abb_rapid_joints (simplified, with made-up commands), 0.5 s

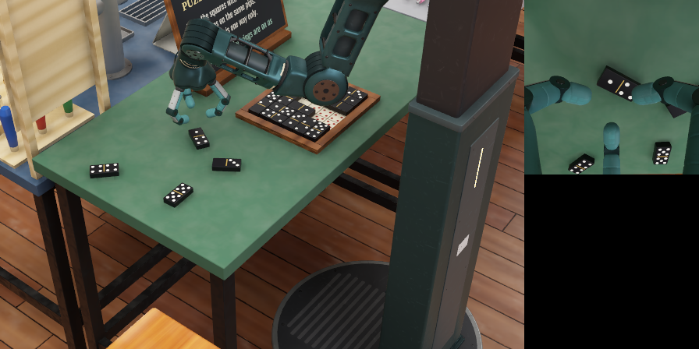R joints -41 11 109 -38 -101 -123, 402 188 59, 0 0 -100, -86 51 0, 46, tips 0 -31 136, 27 16 136, -27 16 137. Torso joints 687. Base. Camera -661 1294 1168, 48 -60 -64, -78 -62 0
MoveAbsJ [-40.5,10.8,108.6,-38.2,-101.3,-123.0], v10, fine, tool0;
g_MoveTo 46.1;
Set_thumb [0.0,-31.2,136.3];
Set_index [27.0,15.6,136.4];
Set_middle [-27.5,15.9,136.5];
Set_torso [686.7];
Set_base [0.0,0.0,0.0];

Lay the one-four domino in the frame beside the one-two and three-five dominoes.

MoveAbsJ [-40.5,10.0,106.5,-37.9,-98.9,-121.2], v30, fine, tool0;
g_MoveTo 46.5;
Set_thumb [0.0,-31.3,136.4];
Set_index [27.0,15.5,136.4];
Set_middle [-26.8,15.3,136.6];
Set_base [0.1,0.0,0.0];
